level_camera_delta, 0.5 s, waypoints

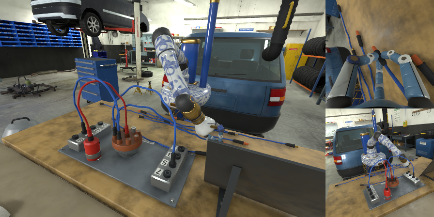R 260 390 551, 67 74 7, -74 67 -6, 9, tips 0 -12 144, 12 5 145, -12 5 145. Base. Camera 432, 1 39 92, 100 -3 0

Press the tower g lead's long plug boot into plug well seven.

R499489501497498500491t500509495i484493491m515492491 B500500500
